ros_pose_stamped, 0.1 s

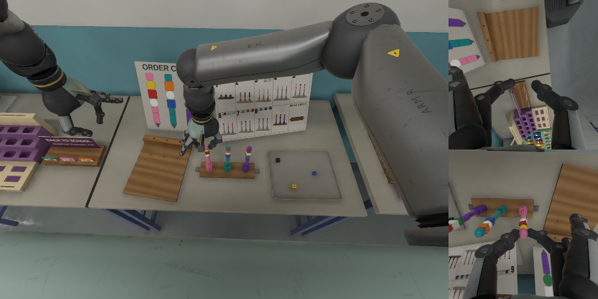R 480 78 191, -1 0 -100, -10 100 0, 9, tips 0 -14 145, 23 83 143, 0 13 146, -23 78 145. L 446 377 333, 0 -1 -100, -95 30 0, 27, tips 0 23 144, 23 -100 131, 0 -22 146, -23 -102 129. Base. Head 2 59. Camera 123 5 761, 52 2 -86, 4 -100 0
right_pose: {position: {x: 0.4802, y: 0.0782, z: 0.1909}, orientation: {x: 0.050, y: -0.999, z: -0.002, w: 0.007}}
right_gripper: {position: 0.0092}
right_thumb: {thumb_x: 0.0000, thumb_y: -0.0140, thumb_z: 0.1448}
right_index: {index_x: 0.0230, index_y: 0.0828, index_z: 0.1433}
right_middle: {middle_x: 0.0000, middle_y: 0.0129, middle_z: 0.1465}
right_ring: {ring_x: -0.0230, ring_y: 0.0776, ring_z: 0.1450}
left_pose: {position: {x: 0.4463, y: 0.3770, z: 0.3334}, orientation: {x: 0.592, y: -0.806, z: 0.004, w: 0.002}}
left_gripper: {position: 0.0271}
left_thumb: {thumb_x: 0.0000, thumb_y: 0.0231, thumb_z: 0.1443}
left_index: {index_x: 0.0230, index_y: -0.1002, index_z: 0.1314}
left_middle: {middle_x: 0.0000, middle_y: -0.0217, middle_z: 0.1463}
left_ring: {ring_x: -0.0230, ring_y: -0.1024, ring_z: 0.1291}
base: {forward: 0.0000, left: 0.0000, turn_left: 0.000}
head: {pan: 0.035, tilt: 1.023}

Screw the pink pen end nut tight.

right_pose: {position: {x: 0.4802, y: 0.0782, z: 0.1903}, orientation: {x: 0.002, y: -1.000, z: 0.003, w: 0.008}}
right_gripper: {position: 0.0000}
right_thumb: {thumb_x: 0.0000, thumb_y: -0.0009, thumb_z: 0.1392}
right_index: {index_x: 0.0230, index_y: 0.0824, index_z: 0.1435}
right_middle: {middle_x: 0.0000, middle_y: -0.0072, middle_z: 0.1379}
right_ring: {ring_x: -0.0230, ring_y: 0.0783, ring_z: 0.1451}
left_pose: {position: {x: 0.4464, y: 0.3772, z: 0.3336}, orientation: {x: 0.592, y: -0.806, z: 0.003, w: 0.001}}
left_gripper: {position: 0.0273}
left_thumb: {thumb_x: 0.0000, thumb_y: 0.0232, thumb_z: 0.1443}
left_index: {index_x: 0.0230, index_y: -0.1026, index_z: 0.1290}
left_ring: {ring_x: -0.0230, ring_y: -0.1025, ring_z: 0.1291}
base: {forward: 0.0000, left: 0.0001, turn_left: 0.000}
